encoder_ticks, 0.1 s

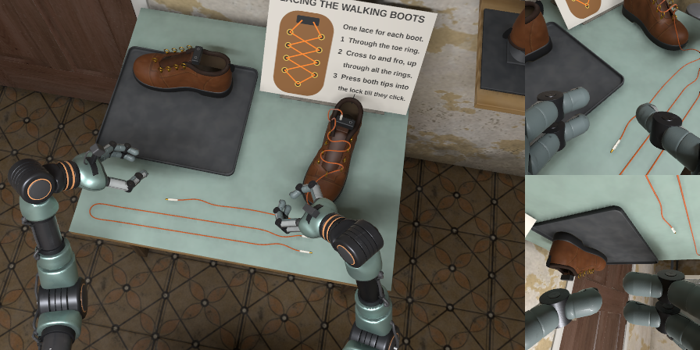R joints 41 34 118 68 -97 -109, 562 -221 982, 59 55 -60, -76 62 -19, 14, tips 0 -16 129, 12 15 130, -12 15 130. L joints 57 8 92 56 -107 64, 637 118 1003, 39 -71 -59, -86 -50 4, 36, tips 0 27 146, 12 -26 147, -12 -26 146. Torso joints 489. Base. Camera 167 -153 2144, 36 -1 -93, 0 -100 1
2509,2439,3394,2827,940,813,14,0,-16,129,12,15,130,-12,15,130,2694,2136,3094,2684,829,2777,36,0,27,146,12,-26,147,-12,-26,146,489,0,0,2048

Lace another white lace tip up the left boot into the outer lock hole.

2507,2445,3393,2831,946,812,14,0,-16,130,12,15,130,-12,15,130,2695,2133,3093,2680,829,2776,36,0,27,146,12,-26,147,-12,-26,146,489,-14,29,2103
